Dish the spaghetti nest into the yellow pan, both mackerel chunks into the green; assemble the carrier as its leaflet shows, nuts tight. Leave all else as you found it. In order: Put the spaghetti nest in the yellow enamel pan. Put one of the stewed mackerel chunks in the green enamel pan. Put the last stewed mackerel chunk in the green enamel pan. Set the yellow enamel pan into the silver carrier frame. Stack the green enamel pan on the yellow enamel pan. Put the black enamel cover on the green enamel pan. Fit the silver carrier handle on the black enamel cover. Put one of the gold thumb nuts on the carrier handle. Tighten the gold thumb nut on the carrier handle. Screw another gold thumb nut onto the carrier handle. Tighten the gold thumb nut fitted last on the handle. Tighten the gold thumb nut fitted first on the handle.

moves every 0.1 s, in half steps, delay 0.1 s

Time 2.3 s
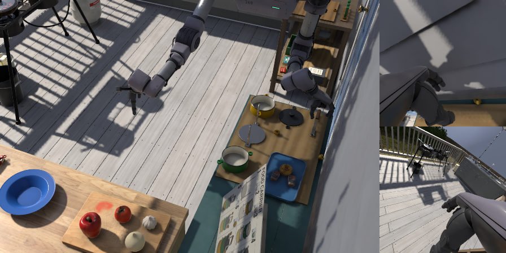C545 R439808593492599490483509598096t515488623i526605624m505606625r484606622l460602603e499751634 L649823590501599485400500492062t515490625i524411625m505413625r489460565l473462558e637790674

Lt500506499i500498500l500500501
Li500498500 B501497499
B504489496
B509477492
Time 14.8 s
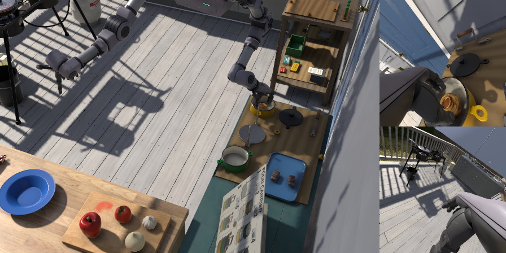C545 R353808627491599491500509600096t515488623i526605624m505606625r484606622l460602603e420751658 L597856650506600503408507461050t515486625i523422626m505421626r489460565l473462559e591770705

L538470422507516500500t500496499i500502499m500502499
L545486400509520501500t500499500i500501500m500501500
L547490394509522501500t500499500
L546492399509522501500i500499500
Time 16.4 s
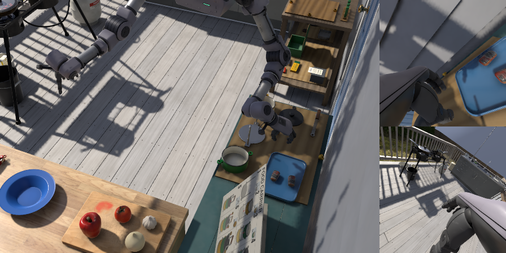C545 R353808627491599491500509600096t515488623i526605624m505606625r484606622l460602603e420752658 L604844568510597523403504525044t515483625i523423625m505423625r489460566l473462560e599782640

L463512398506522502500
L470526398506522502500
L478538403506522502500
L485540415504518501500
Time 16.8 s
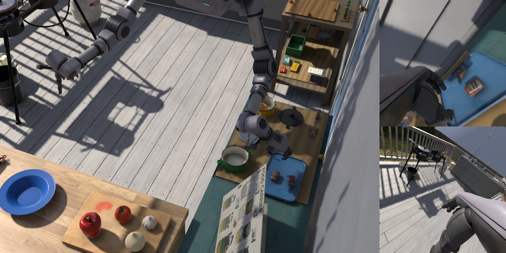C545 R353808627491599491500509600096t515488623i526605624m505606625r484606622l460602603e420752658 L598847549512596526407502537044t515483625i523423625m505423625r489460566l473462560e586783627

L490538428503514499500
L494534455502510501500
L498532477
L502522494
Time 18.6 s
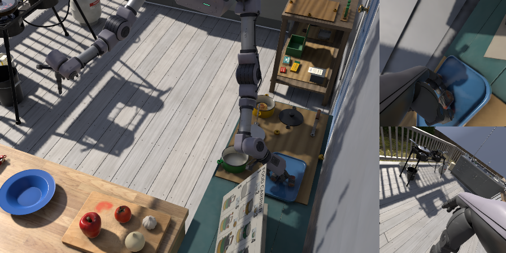C545 R353808627491599491500509600096t515488623i526605624m505606625r484606622l460602603e420752658 L596865536515595527412500547044t515483625i523423625m505423625r489460566l473462560e564775604

Lt500494500i500505501m500506500
Lt500491500i499508500m500509500
Lt500489500m500510500
Lt500495500i499507500m500506500
Li499506500m500502500
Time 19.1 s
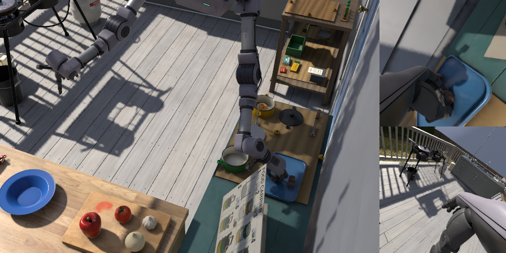C545 R353808627491599491500509600096t515488623i526605624m505606625r484606622l460602603e420751658 L596865536515595527412500547028t515474625i522430626m505432626r489460566l473462560e564775605

Lt500497499i500501500m500502499
Lt500492498i500501499m500504499r500500498l500500498
Lt500491498r500500497
Li500503499m500505499l500500497
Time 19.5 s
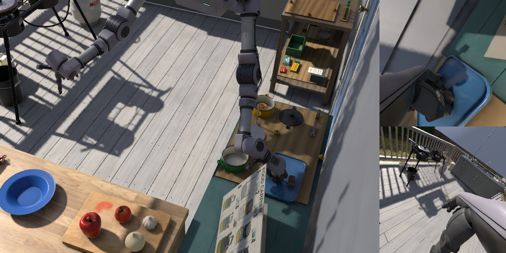C545 R353808627491599491500509600096t515488623i526605624m505606625r484606622l460602603e420751658 L596865536515595527412500547026t515473625i522432626m505433626r489460566l473462559e564775605

Lr500500497
Lm500505498r500500497l500500498
hold
L500498500r500499498l500499498
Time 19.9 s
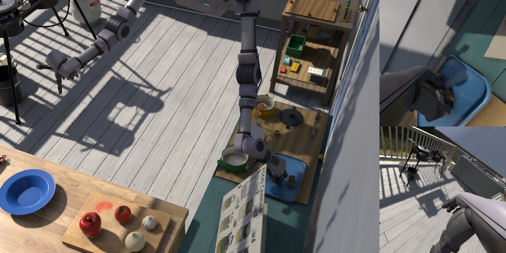C545 R353808627491599491500509600096t515488623i526605624m505606625r484606622l460602603e420751658 L596865536515595527412500547024t515472625i522433625m505434626r489460561l473462556e564775605

L499480502
L498460503500502500500
L486442510500508500500
L472434520500516500500
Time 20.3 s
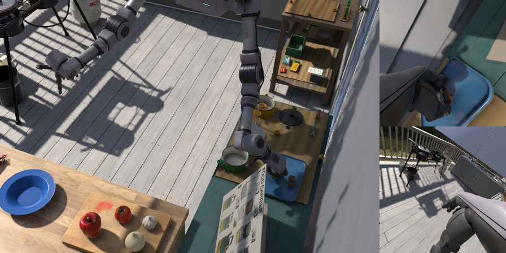C545 R353808627491599491500509600096t515488623i526605624m505606625r484606622l460602603e420751658 L595858537515595527413500549024t515472625i522433625m505434626r488459560l473462554e571780612

L451444534500526500500
L438460545500534500500
L431482550502538501500
L429496551502538501500
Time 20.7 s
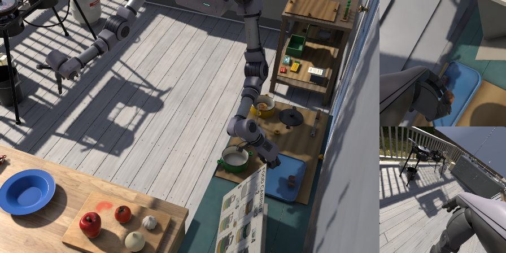C545 R353808627491599491500509600096t515488623i526605624m505606625r484606622l460602603e420751658 L586849544520595523423501564024t515472625i522433625m505434625r488459560l473462554e576785624

L431504550502538501500
L431506550500538500500
L431506550500538500500
L433506549500536500500
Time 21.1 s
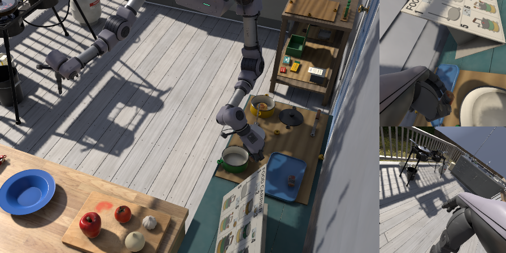C545 R353808627491599491500509600096t515488623i526605624m505606625r484606622l460602603e420751658 L570850555526595516446500584024t515472625i522433625m505434625r488459560l473462554e573790643

L441504542500534500500
L448504538500528500500
L463504526502520501500
L474502517502514501500
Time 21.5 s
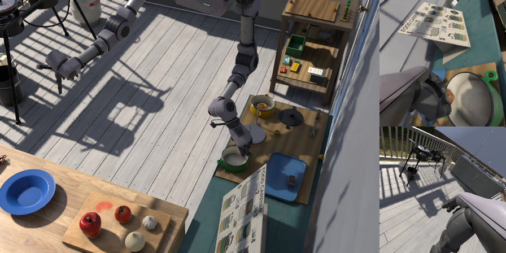C545 R353808627491599491500509600096t515488623i526605624m505606625r484606622l460602603e420751658 L559850562529595511465500594024t515472625i522433625m505434625r488459560l473462554e568792654

L487500508
L496500502499502502500
L500500500t502493498m500503499r500500499l500499499
hold
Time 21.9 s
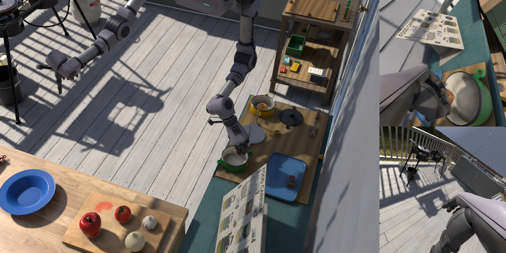C545 R353808627491599491500509600096t515488623i526605624m505606625r484606622l460602603e420751658 L557850563529595510468500595024t515472625i522433625m505434625r488459560l473461554e568792656

hold
hold
hold
L500516500
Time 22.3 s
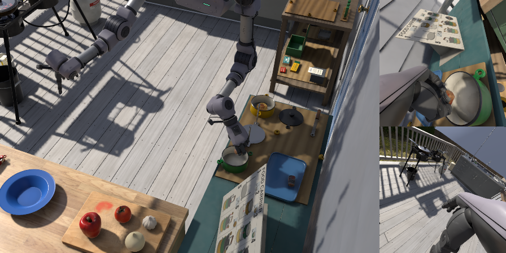C545 R353808627491599491500509600096t515488623i526605624m505606625r484606622l460602603e420751658 L557850563529595510468500595024t516472624i522432625m505434626r488459559l472461553e568792656

L500532500
L499544502
L499546502t499493499i500504499
L501542503
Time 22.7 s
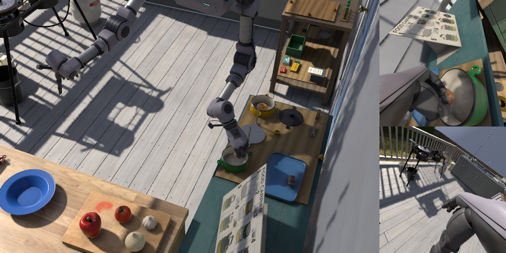C545 R353808627491599491500509600096t515488623i526605624m505606625r484606622l460602603e420752658 L557858563529595510468500595024t516472624i522432625m505434626r488459559l472461553e567792655

L502534501501500498500
L500526500
L498520499500500500500
L500512500
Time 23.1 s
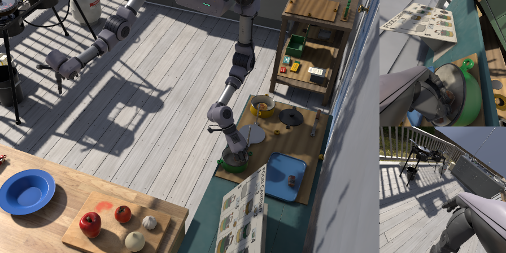C545 R353808627491599491500509600096t515488623i526605624m505606625r484606622l460602603e420752658 L557864563530595510467500595024t515472625i522433625m505434625r488459559l472461553e566792653

L502506501
Lt502493498
hold
L500500500
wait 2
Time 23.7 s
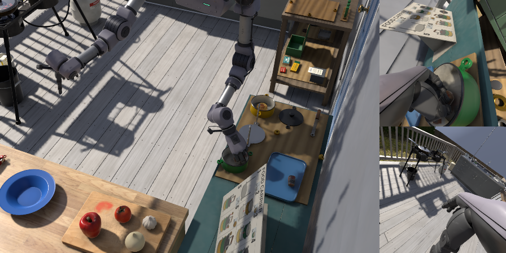C545 R353808627491599491500509600096t515488623i526605624m505606625r484606622l460602603e420752658 L557865563530595510468500595024t515473624i522433625m505434625r488459559l472461553e565792653

hold
Lt501494499i500502500
Lt500498500i500501500m500501500
Lt500501500i500500499m500499500
Li500499500
Lt500501500m500499500
Li500499500m500499500
Lt500502500i500498500m500497500
Lt500505500i500495500m500495500r500500501l500501501
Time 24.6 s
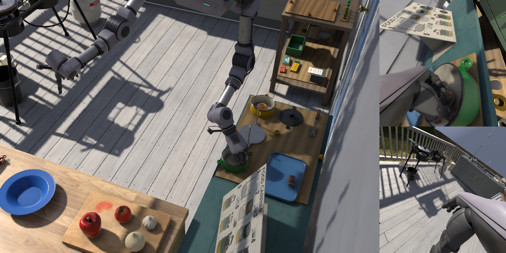C545 R353808627491599491500509600096t515488623i526605624m505606625r484606622l460602603e420751658 L557865563529595510468500595028t515475625i522431625m505432626r488459559l472461553e565792653

Lr500501504l500501503
Lt500503500i500498500r500501505l500501504
L500498500r500501505l500501504
L502484501l500501503
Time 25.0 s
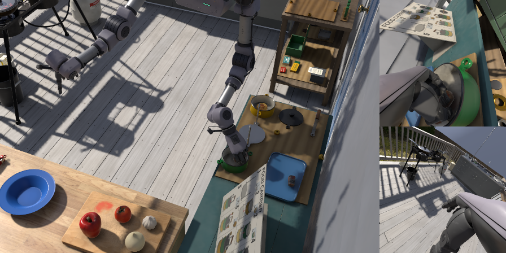C545 R353808627491599491500509600096t515488623i526605624m505606625r484606622l460602603e420751658 L557865563529595510468500595037t515479625i523427625m505428626r489460563l473462557e565792653

L502466501r500500502
L506442499499498502500t500503500i500497500m500496500l500500501
L511426495497496501500r500500501
L530432484491488503500t500503500i500497500
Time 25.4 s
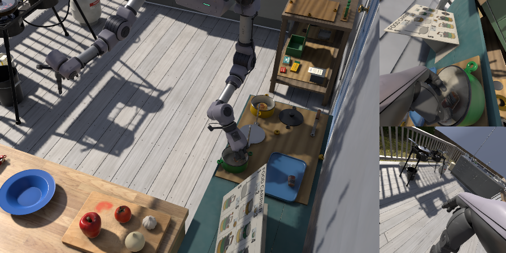C545 R353808627491599491500509600096t515488623i526605624m505606625r484606622l460602603e420751658 L558856563529595510467500594040t515481625i523426625m505426626r489460566l473462559e568792655

L552452472484478506500
L568474464480470508500
L571488463479468510500
L568496464477468509500
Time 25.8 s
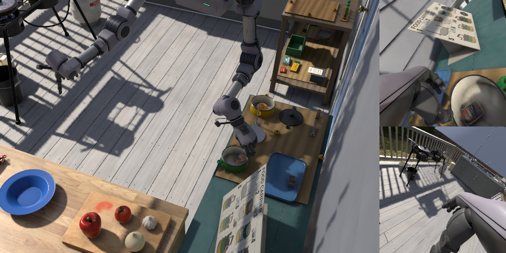C545 R354808627491599491500509600096t515488623i526605624m505606625r484606622l460602603e420751658 L568847558523597503452509587044t515483625i523424625m505424626r489460566l473462559e578790652

L569500465477468509500
L567500465477468509500
L567500465477468509500
L567500465477468509500
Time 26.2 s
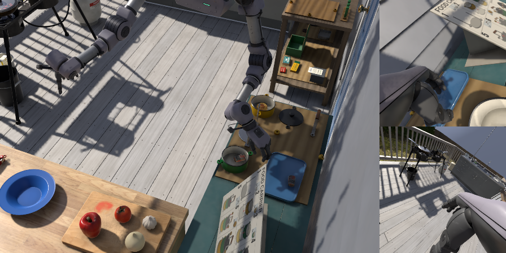C545 R353808627491599491500509600096t515488623i526605624m505606625r484606622l460602603e420751658 L580847551518598494435517574044t515483625i523424625m505424626r489460566l473462559e585788648

L568500464477468509500
L568500464477468509500
L567500465477468509500
L567502465477468509500
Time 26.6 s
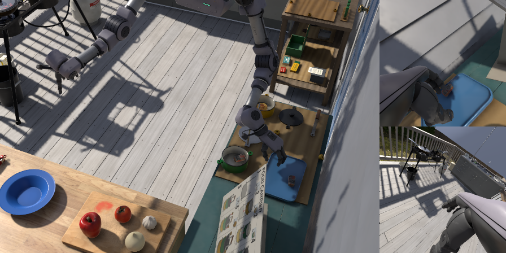C545 R353808627491599491500509600096t515488623i526605624m505606625r484606622l460602603e420751658 L596847542514597480417523551044t515483625i523424625m505424626r489460566l473462559e592785640

L567508465479468510500
L561522466480474508500
L556538470484478506500
L541540479488484504500
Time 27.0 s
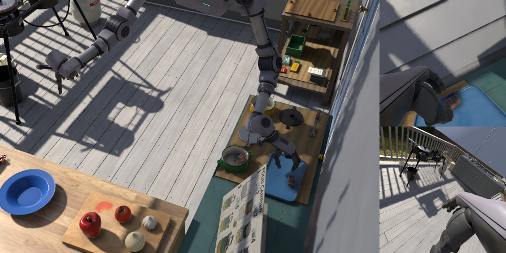C545 R353808627491599491500509600096t515488623i526605624m505606625r484606622l460602603e420752658 L608849536513594469408523532044t515483625i523424625m505424626r489460566l473462559e593783634

L524532485493490503500
L513520494496494502500
hold
hold
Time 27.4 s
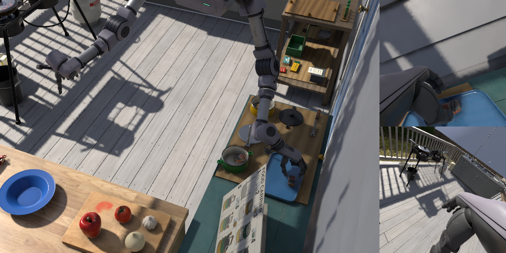C545 R353808627491599491500509600096t515488623i526605624m505606625r484606622l460602603e420752658 L614856532513593465405522522044t515483625i523424625m505424626r489460566l473462559e589783628

L500500500
hold
hold
L500518500501502498500
L501536498501504498500
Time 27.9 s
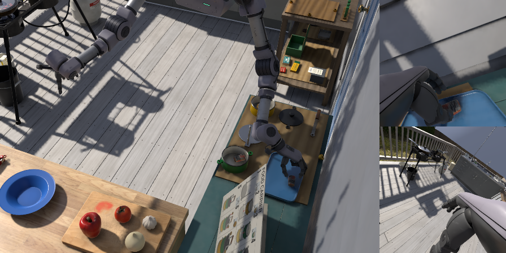C545 R353808627491599491500509600096t515488623i526605624m505606625r484606622l460602603e420751658 L615856532514593465405522522044t515483625i523424625m505424626r489460566l473462559e589783628

L498542499500504500500
L498536499500504500500
L499522502
hold
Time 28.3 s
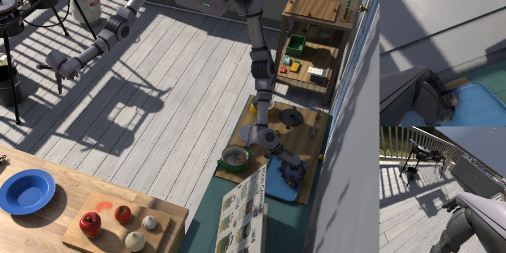C545 R353808627491599491500509600096t515488623i526605624m505606625r484606622l460602603e420752658 L614864532513593465406523525044t515482625i523424625m505424626r489460566l473462559e584783624

Lt500497500i500502500m500502500
Lt500494500i500505500m500506500
Lt500491500i499508500m500509500
Lt500490500i499510500m500511500
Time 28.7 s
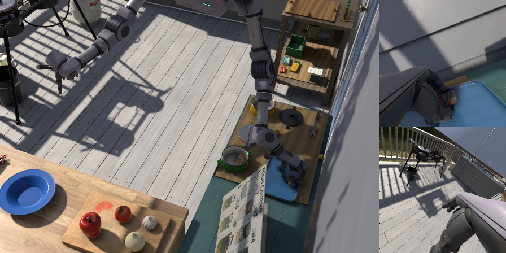C545 R353808627491599491500509600096t515488623i526605624m505606625r484606622l460602603e420752658 L614865532513593465406523525033t515477624i523428625m505429626r489460566l473462559e583783624

Lt500496500i500505500m500506500
Lt500500499i500501500m500501500
Lt500495498i500501499m500502498r500500499l500500499
Lr500500497l500500497
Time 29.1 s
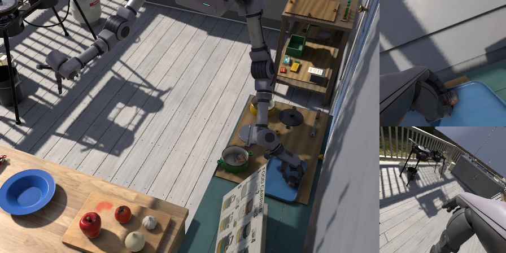C545 R353808627491599491500509600096t515488623i526605624m505606625r484606622l460602603e420752658 L614865532513593465406523525027t515475624i522432625m505433626r489460566l473462559e583783624

Lt501493499i500503499m500503499
Lt501494499r500500497
Lr500500497l500500498
hold
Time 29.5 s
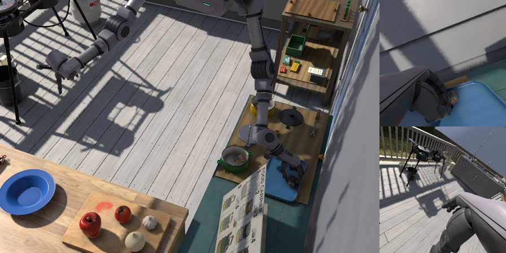C545 R353808627491599491500509600096t515488623i526605624m505606625r484606622l460602603e420751658 L614865532513593465406523525026t515473624i522432625m505434625r489460562l473462556e583783624

Lr500499498l500499498
L500496500
L500480500
L497462501500502500500
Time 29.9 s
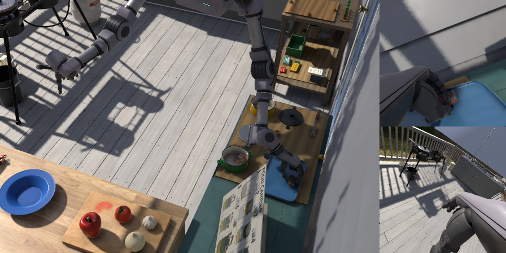C545 R353808627491599491500509600096t515488623i526605624m505606625r484606622l460602603e420751658 L614864532513593465406523525025t515473624i522432625m505434625r488459560l473461554e583783624

L481446507502510501500
L462442518503516502500
L441444528504524505500
L427454533506532506500
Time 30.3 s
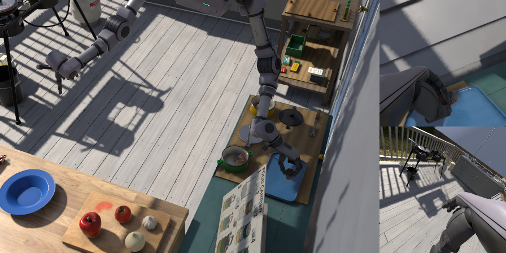C545 R353808627491599491500509600096t515488623i526605624m505606625r484606622l460602603e420751658 L609853534509593465408521533025t515473624i522432625m505434625r488459560l473461554e592783632

L420474533506536506500
L416492535507538507500
L413502536506538509500
L416502535504536508500
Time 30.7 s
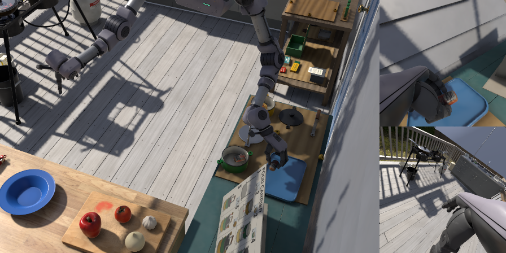C545 R353808627491599491500509600096t515488623i526605624m505606625r484606622l460602603e420751658 L590848542495595469420515558025t515473624i522432625m505434625r488459560l473461554e597783646

L416502535504536508500
L414504534507536507500
L417504534507536507500
L417502534507538507500
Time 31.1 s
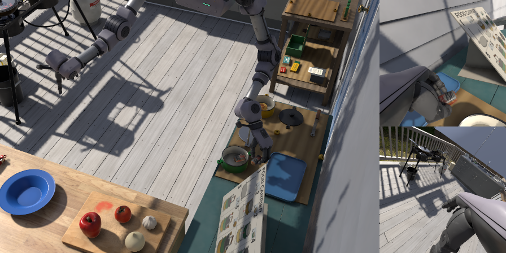C545 R353808627491599491500509600096t515488623i526605624m505606625r484606622l460602603e420751658 L574849549485596475434509575025t515473624i522432625m505434625r488459560l473461554e595785653

L419502535504536508500
L417504534504536508500
L427504530506532506500
L438502524506528506500
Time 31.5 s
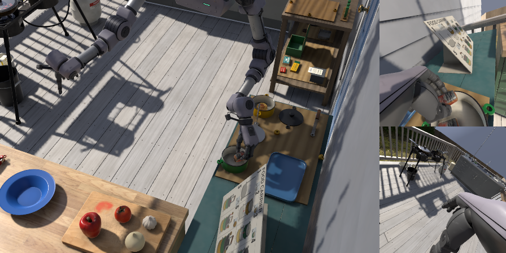C545 R353808627491599491500509600096t515488623i526605624m505606625r484606622l460602603e420751658 L555850557474596485458503591025t515473624i522432625m505434625r488459560l473461554e588787660

L454500518504520505500
L471500512502512504500
L486500507502506501500
L496500502
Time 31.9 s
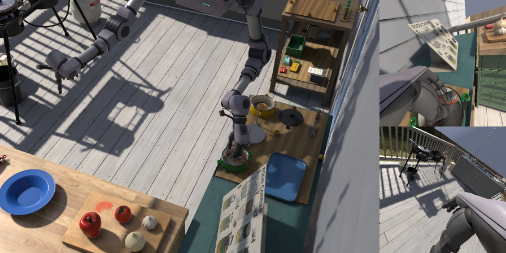C545 R353808627491599491500509600096t515488623i526605624m505606625r484606622l460602603e420752658 L548850560471595490467500594025t515473624i522432625m505434625r488459560l473461554e585788662

hold
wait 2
L500516500
L500532500
L502546501502500501500
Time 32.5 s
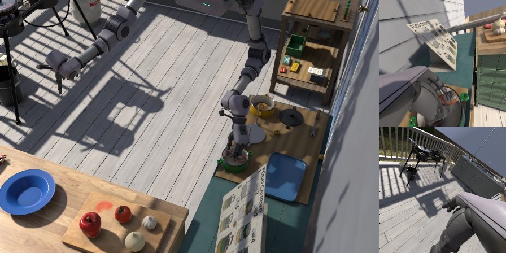C545 R353808627491599491500509600096t515488623i526605624m505606625r484606622l460602603e420751658 L548851560471595490467500595025t515473624i522432625m505434625r488459560l473461554e585788662

L502548501
L500542500
L500532500
L500526500
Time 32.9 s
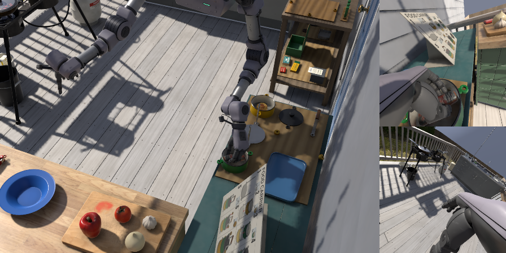C545 R353808627491599491500509600096t515488623i526605624m505606625r484606622l460602603e420752658 L548861560471595490468499595025t515473624i522432625m505434625r488459560l473461554e581789660

L500520500
L500512500
hold
hold
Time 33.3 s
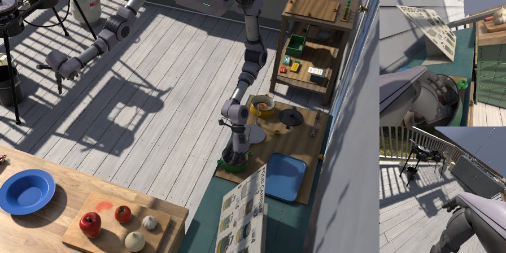C545 R353808627491599491500509600096t515488623i526605624m505606625r484606622l460602603e420752658 L548864560471595490468499595025t515473624i522432625m505434625r488459560l473461554e580790659

Lt499495499r500499499
Lt500496499i500502500m500502499
Lt500499500i500501500m500501500r500501500
Lt501500500i500499500m500499500r500501501
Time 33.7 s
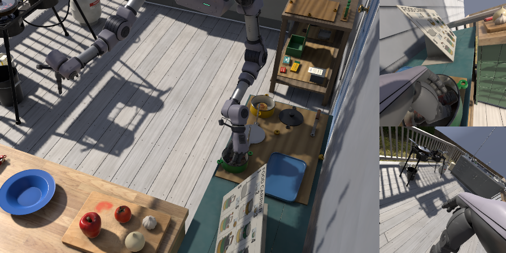C545 R353808627491599491500509600096t515488623i526605624m505606625r484606622l460602603e420751658 L548864560471595490467499595026t515474624i522432625m505434625r488458559l473461554e580790659

Lt500501500
Lt500501500i500499500m500499500
Lt500501500i500498500m500499500
Lt500503500i500497500m500497500
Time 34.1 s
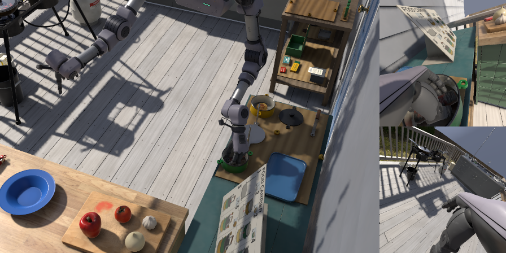C545 R353808627491599491500509600096t515488623i526605624m505606625r484606622l460602603e420751658 L548864560471595490467499595029t515476624i522431625m505432626r488459560l473461554e580790659

Lm500497500
Lm500496500r500500501l500500501
Li500499500m500497500r500501503l500501503
L500498500t500501500i500499500r500501504l500501504
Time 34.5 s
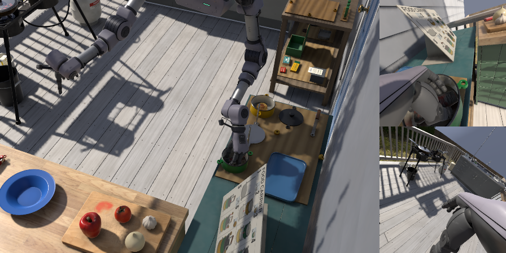C545 R353808627491599491500509600096t515488623i526605624m505606625r484606622l460602603e420751658 L548864560471595490467499595034t515478624i523428625m505429626r489459561l473461555e580790659

L500482500r500501504l500501504
L500462500t500501500r500500503
L500440500
L500426500t500498500i500501500m500502500l500500501
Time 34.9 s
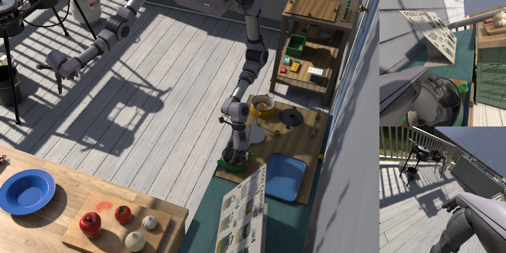C545 R353808627491599491500509600096t515488623i526605624m505606625r484606622l460602603e420751658 L548857560471595490467500595036t515479624i523428625m505427626r489460566l473463559e583789661

L500414500t500499500i500499500m500501500
L500408500t500495499i500502500m500503499r500500499l500500499
L500414500t500499500i500501500m500502500r500500501l500499500
L500424500t500501500i500499500m500501500l500499500
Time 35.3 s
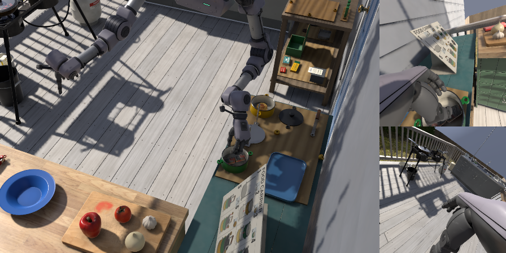C545 R353808627491599491500509600096t515488623i526605624m505606625r484606622l460602603e420751658 L548839560471595490467500595031t515476624i523429625m505430625r489460565l473462559e589787662

L500446500t500497500i500501500m500502500r500500499l500500499
L498462499t500500501i500501500m500501500r500500499l500501500
L498482499t501500500i500501500
Lt500496499i500502500m500503499r500500499l500500499
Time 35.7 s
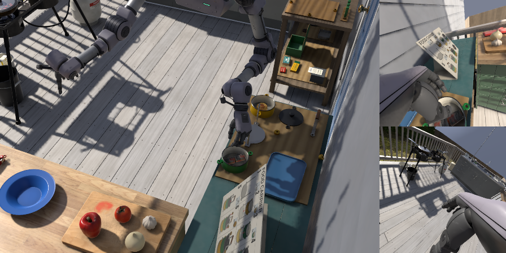C545 R353808627491599491500509600096t515488623i526605624m505606625r484606622l460602603e420751658 L548831560471595490467500595030t515476624i523429625m505431625r489460565l473463559e591786661

Lt500499500m500501500r500500501l500500501
L500500500t500496500i500501500m500501500r500500501l500499500
Lt500502500i500501500m500498500l500500501 B500499501
Lt500502500m500499500 B498492508
L500500500 B495480523
B491465539
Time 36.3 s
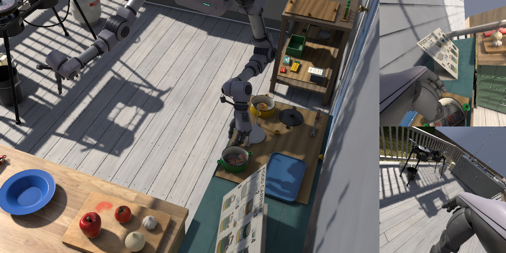C545 R353808626491599491499509600096t515488623i526605624m505606625r484606622l460602603e419752658 L548830560471595490467500594028t515474624i522431625m505431625r489460566l473462559e591786662

B488452553
B487443562
B487439567
B487439567
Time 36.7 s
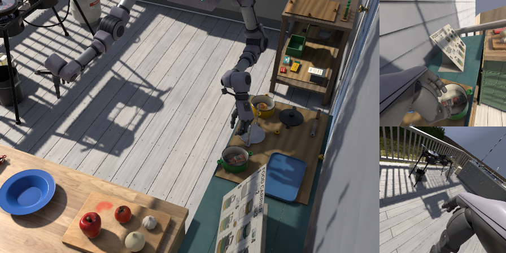C545 R351808616492599490483509598096t515488623i526605624m505606625r484606622l460602603e410751657 L554830582472595486452499588029t515475624i522431625m505431625r489460566l473463559e578786693

B488445561
B490454550
B492468535
B496483519
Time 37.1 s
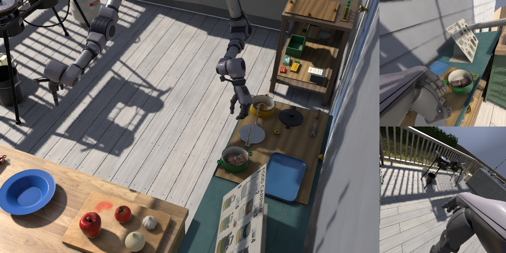C545 R349808605494599489469509595096t515488623i526605624m505606625r484606622l460602603e403751655 L555831602475595482440499580029t515475624i522431625m505431625r489460566l473463559e565786712

hold
hold
hold
hold
